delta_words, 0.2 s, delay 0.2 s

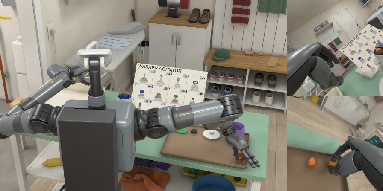R 465 1131 1513, 2 100 -1, 72 -2 -69, 55, tips 19 36 125, 25 61 123, 6 153 101, -22 144 97. L -273 875 1850, 39 81 43, -55 58 -60, 36, tips 17 -20 123, 26 -73 124, 6 -73 124, -15 -73 121. Base. Camera 1161, 0 46 89, 100 -1 0

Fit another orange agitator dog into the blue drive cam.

R left 4 up 25 away 2 ccw 1 close 15t502511497i500494498r500500500 L right 0t500500500i500500500m500500500r500501500 B500500500
